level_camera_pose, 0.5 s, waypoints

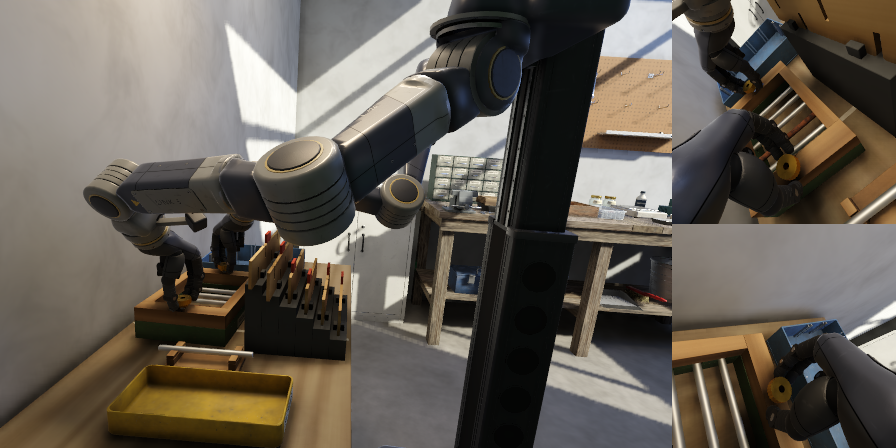R -243 289 818, 0 100 -1, -62 0 78, 32, tips 14 23 124, 24 70 126, 6 71 126, -10 41 66, -22 39 59. L -262 287 618, 0 100 -1, -20 -1 -98, 32, tips 15 -23 124, 24 -71 126, 7 -70 125, -10 -40 66, -22 -39 60. Base. Camera 369, 1 21 98, 100 -7 0
R439572455500600499438500578032t500500500i500500500m500500500r500500500l500500500 L434572404500600499480499402032t500500500i500500500m500500500r500500500l500500500 B500500500

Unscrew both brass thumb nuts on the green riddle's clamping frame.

R439572455500600500467500595033t499500500m500501500r500500499l500500501 L435572405500600500449500414032l500501500
